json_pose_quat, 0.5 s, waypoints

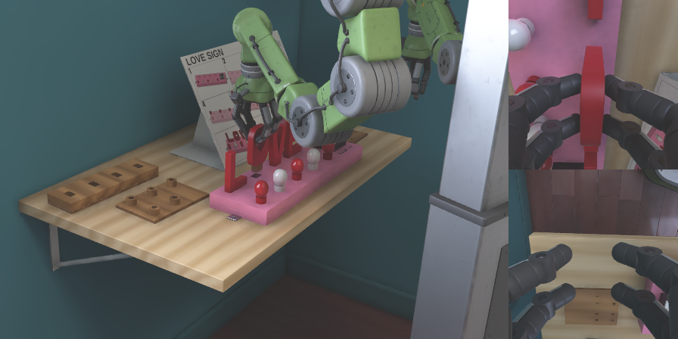R 405 -408 175, 0 0 -100, -35 94 0, 30, tips 18 -23 146, 18 23 147, -18 23 146, -18 -23 147. L 460 78 141, 5 -14 -99, 95 30 0, 10, tips 18 12 146, 18 -14 146, -18 -14 146, -18 12 146. Base. Camera -723 1114 732, 69 -60 -40, -64 -76 4
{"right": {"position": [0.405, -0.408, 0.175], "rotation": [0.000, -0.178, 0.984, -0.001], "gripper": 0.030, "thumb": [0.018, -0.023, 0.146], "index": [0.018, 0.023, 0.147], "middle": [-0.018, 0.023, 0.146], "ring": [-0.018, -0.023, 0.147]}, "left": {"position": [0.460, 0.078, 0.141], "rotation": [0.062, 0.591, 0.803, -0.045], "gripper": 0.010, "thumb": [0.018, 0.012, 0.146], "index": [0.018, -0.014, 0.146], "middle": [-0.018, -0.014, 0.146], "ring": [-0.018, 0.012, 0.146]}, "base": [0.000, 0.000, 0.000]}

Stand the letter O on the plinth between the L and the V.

{"right": {"index": [0.018, 0.022, 0.147], "ring": [-0.018, -0.024, 0.146]}, "left": {"position": [0.460, 0.080, 0.142], "gripper": 0.000, "thumb": [0.018, -0.007, 0.136], "index": [0.018, 0.015, 0.130], "middle": [-0.018, 0.013, 0.131], "ring": [-0.018, -0.015, 0.131]}}
